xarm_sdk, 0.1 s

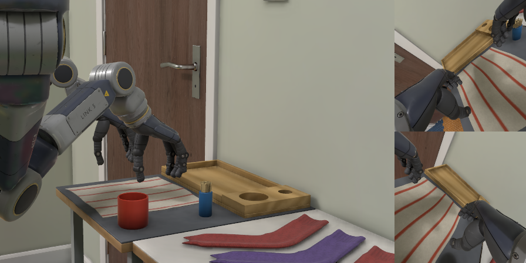R 497 29 78, 2 4 -100, 100 -7 1, 61, tips 15 10 125, 21 85 126, 4 86 125, -12 86 122, -27 88 109. L 524 215 71, 0 -5 -100, -95 33 -1, 61, tips 15 -10 125, 21 -85 126, 4 -86 125, -12 -86 122, -28 -88 109. Base. Camera -304 -987 413, 66 73 -19, 74 -67 1
right.set_servo_cartesian([497.0, 29.0, 77.7, 179.3, -2.1, 86.1])
right.set_gripper_position(537)
right.move_thumb(14.7, 9.6, 124.6)
right.move_index(21.0, 84.7, 125.7)
right.move_middle(4.0, 85.8, 125.4)
right.move_ring(-12.4, 85.8, 121.7)
right.move_little(-27.5, 87.6, 109.4)
left.set_servo_cartesian([524.4, 215.0, 71.5, -179.2, -2.7, -109.0])
left.set_gripper_position(536)
left.move_thumb(15.1, -9.7, 124.6)
left.move_index(21.0, -84.7, 125.7)
left.move_middle(4.1, -85.7, 125.4)
left.move_ring(-12.4, -85.7, 121.6)
left.move_little(-27.6, -87.7, 109.4)
base.move(0.0, 0.0, 0.0)

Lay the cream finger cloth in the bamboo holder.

right.set_servo_cartesian([499.2, 43.1, 54.0, 179.0, -2.3, 86.1])
right.set_gripper_position(549)
right.move_thumb(14.6, 8.7, 124.7)
right.move_index(21.0, 85.1, 125.7)
right.move_middle(4.0, 85.6, 125.4)
right.move_ring(-12.5, 86.3, 121.7)
right.move_little(-27.5, 88.2, 109.7)
left.set_servo_cartesian([533.6, 215.1, 54.5, -178.9, -2.5, -110.1])
left.set_gripper_position(549)
left.move_thumb(15.2, -8.7, 124.7)
left.move_index(21.0, -85.1, 125.7)
left.move_middle(4.1, -85.5, 125.4)
left.move_ring(-12.5, -85.5, 121.6)
left.move_little(-27.5, -88.1, 109.7)
